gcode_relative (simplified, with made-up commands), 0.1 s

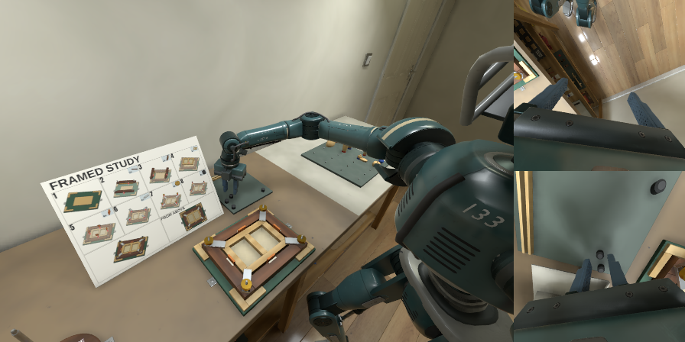R 529 -400 852, -1 -1 -100, -95 33 0, 30. L 348 290 1056, 0 0 -100, 0 100 0, 110. Base. Camera 482 296 1432, -6 -82 -57, -100 3 6

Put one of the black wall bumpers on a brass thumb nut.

T1 G91 G1 X0.0 Y-0.1 Z-6.6
